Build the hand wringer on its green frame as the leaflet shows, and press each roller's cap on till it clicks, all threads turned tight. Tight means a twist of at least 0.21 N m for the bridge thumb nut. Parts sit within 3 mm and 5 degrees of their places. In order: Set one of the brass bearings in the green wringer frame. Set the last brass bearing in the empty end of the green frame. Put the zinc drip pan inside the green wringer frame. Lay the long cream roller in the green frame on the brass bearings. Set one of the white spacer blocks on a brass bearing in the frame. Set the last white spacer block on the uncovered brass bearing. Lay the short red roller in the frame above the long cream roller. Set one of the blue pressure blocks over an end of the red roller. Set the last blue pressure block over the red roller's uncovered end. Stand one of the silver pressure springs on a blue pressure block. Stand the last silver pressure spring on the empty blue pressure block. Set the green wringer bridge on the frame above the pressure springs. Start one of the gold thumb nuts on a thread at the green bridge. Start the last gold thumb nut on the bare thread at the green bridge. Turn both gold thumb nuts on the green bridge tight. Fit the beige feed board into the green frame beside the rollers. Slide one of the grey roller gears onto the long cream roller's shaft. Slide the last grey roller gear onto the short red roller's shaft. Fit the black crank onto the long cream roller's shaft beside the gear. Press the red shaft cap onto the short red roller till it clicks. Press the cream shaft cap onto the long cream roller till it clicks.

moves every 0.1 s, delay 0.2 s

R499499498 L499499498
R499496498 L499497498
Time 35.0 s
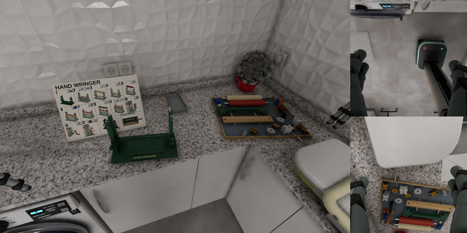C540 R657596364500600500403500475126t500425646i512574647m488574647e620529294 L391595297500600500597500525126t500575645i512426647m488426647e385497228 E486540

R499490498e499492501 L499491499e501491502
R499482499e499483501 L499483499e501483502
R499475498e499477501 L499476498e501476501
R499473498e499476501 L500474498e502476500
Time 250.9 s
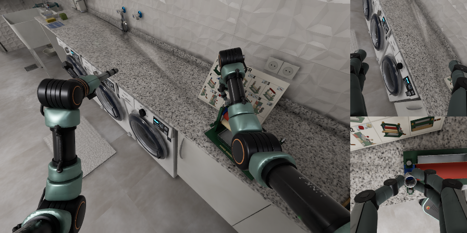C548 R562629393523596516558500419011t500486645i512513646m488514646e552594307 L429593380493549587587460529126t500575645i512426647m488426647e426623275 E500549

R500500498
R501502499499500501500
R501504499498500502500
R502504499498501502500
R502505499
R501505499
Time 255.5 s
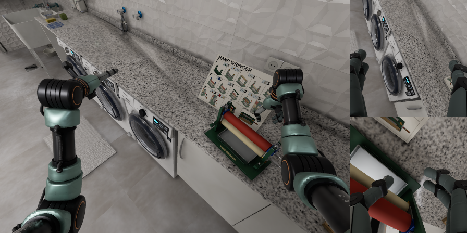C548 R610645372514599505599487498048t500467645i512532647m488532647e588605292 L429593380493549587587460529126t500575645i512426647m488426647e426623275 E500549

R537521470495470503500
R536521469496469503500
R535520468497468504500
R534519467497468504500
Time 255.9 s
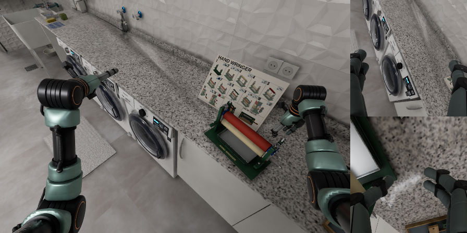C548 R627656358507600502588493547048t500467645i512532647m488532647e601606282 L429593380493549587587460529126t500575645i512426647m488426647e426623275 E500549

R533518466498468503500
R530517467498469503500
R523512474499476503500
R516508482500484502500
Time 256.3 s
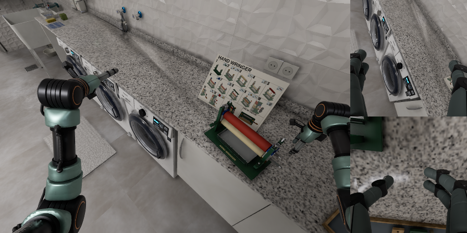C548 R639663347502600500563499577048t500467645i512532647m488532647e612604271 L429593380493549587587460529126t500575645i512426647m488426647e426623275 E500549

R507504491500492501500
R500500497
R498498499
hold
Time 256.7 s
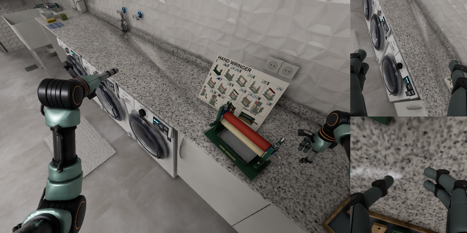C548 R644666342499600500551500586048t500467645i512532647m488532647e614603268 L429593380493549587587460529126t500575645i512426647m488426647e426623275 E500549

hold
hold
hold
R498498499
hold
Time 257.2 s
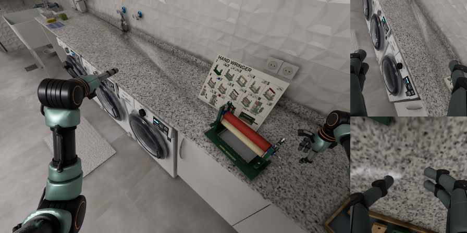C548 R644665342499600500551500586048t500467645i512532647m488532647e615603268 L429593380493549587587460529126t500575645i512426647m488426647e426623275 E500549

R498499499
hold
hold
B501499497
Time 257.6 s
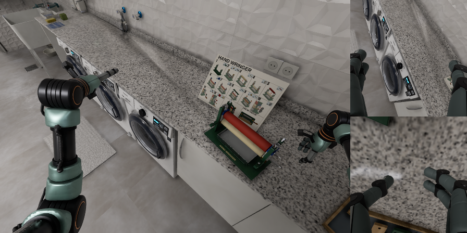C548 R643665342499600500551500586048t500467645i512532647m488532647e615603268 L429593380493549587587460529126t500575645i512426647m488426647e426623275 E500549

B504495486
B508490472
B511485457
R503501500500500500500 B515481444
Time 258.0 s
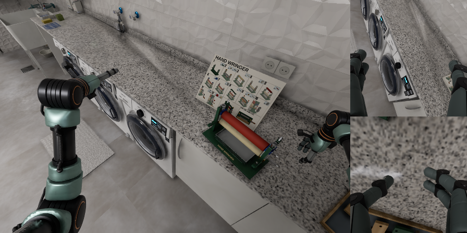C548 R644665342500600500551500586048t500467645i512532647m488532647e616603268 L429593380493549587587460529126t500575645i512426647m488426647e427623276 E500549

B517478434
B519476428
B519474423
B519474423
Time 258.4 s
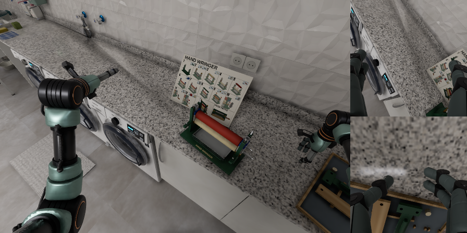C548 R643665342500600500551500586048t500467645i512532647m488532647e615603267 L429593380493549587587460529126t500575645i512426647m488426647e426622275 E500549

R500499498 B518475427
B517477433
B514481445
B511486457
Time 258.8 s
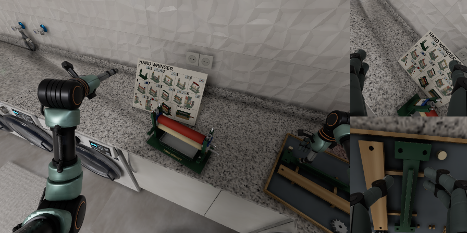C548 R643666342500600500551500586048t500467645i512532647m488532647e614603267 L429593380493549587587460529126t500575645i512426647m488426647e425623275 E500549

B507491471
B503496486
hold
hold
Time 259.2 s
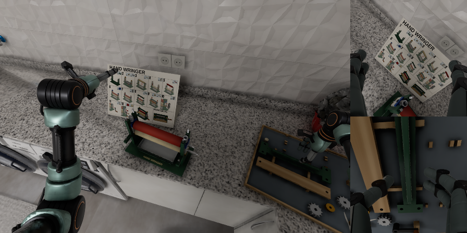C548 R643666342500600500551500586048t500467645i512532647m488532647e613603266 L428593379493549587587461530126t500575645i512426647m488426647e424622274 E500549

hold
hold
hold
hold
